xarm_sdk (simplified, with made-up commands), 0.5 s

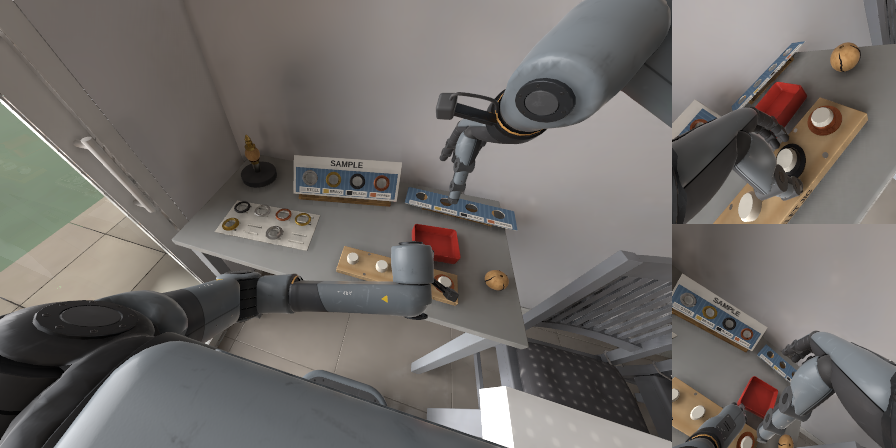R 495 -99 336, 0 0 -100, 100 0 0, 96, tips 17 -13 122, 29 106 123, 6 107 125, -18 107 121. L 453 -110 34, 0 0 -100, -94 33 1, 57, tips 17 -9 124, 27 -83 125, 6 -83 124, -13 -41 59. Base. Camera 124 20 595, 61 17 -78, 26 -96 0
right.set_servo_cartesian([495.2, -98.8, 336.2, 180.0, 0.0, 90.0])
right.set_gripper_position(850)
right.move_thumb(16.8, -12.7, 121.9)
right.move_index(29.1, 106.0, 123.5)
right.move_middle(5.6, 107.0, 124.6)
right.move_ring(-18.0, 106.8, 121.1)
left.set_servo_cartesian([452.9, -110.4, 34.4, 179.7, 0.0, -109.1])
left.set_gripper_position(507)
left.move_thumb(16.6, -9.1, 123.5)
left.move_index(26.8, -83.0, 124.8)
left.move_middle(5.6, -82.6, 124.5)
left.move_ring(-13.4, -41.3, 59.4)
base.move(0.0, 0.0, 0.0)

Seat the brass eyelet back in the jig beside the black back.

right.set_servo_cartesian([495.3, -98.8, 336.2, 180.0, 0.0, 90.0])
left.set_servo_cartesian([454.5, -69.2, 58.3, 179.7, 0.0, -109.1])
left.set_gripper_position(531)
left.move_thumb(16.6, -8.1, 123.5)
left.move_index(26.8, -84.3, 124.8)
left.move_middle(5.6, -84.9, 124.5)
left.move_ring(-13.2, -40.0, 66.1)
